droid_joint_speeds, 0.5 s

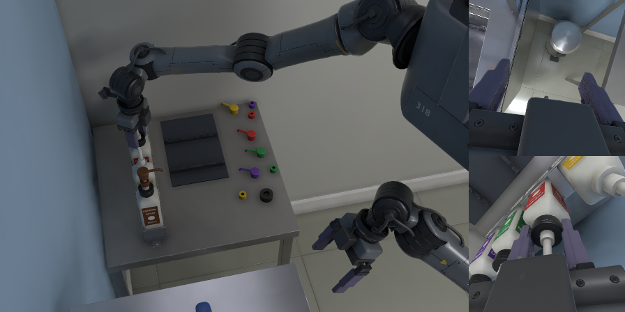R joints 33 40 26 33 -61 -73 -110, 452 -663 972, 0 0 -100, 82 57 0, 39. L joints 12 18 -57 132 -1 -100 45, 350 -3 1125, 47 -15 -87, -30 -96 0, 94. Torso joints 626. Base. Camera 864 371 2243, -36 -51 -78, -81 58 0

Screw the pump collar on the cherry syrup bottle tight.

[-0.14, -0.28, 0.45, 0.39, 0.57, -0.40, 1.52, 0.67, 0.00, 0.00, 0.00, 0.00, 0.00, 0.00, 0.00, 0.00, 0.001, 0.000, 0.000, 0.000]
